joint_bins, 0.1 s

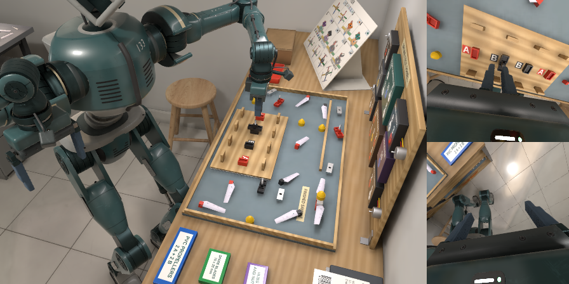R joints 132 78 -97 130 -60 110 -125, 280 -302 1059, 0 0 -100, 4 -100 0, 110. L joints 85 87 -90 131 88 -87 74, 314 344 873, -1 0 -100, 50 -87 0, 16. Torso joints 325. Base. Camera 910 -468 1589, -54 54 -65, 73 69 -3

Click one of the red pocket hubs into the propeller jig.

128 128 128 128 128 128 128 255 127 140 130 122 130 127 142 37 128 128 128 128
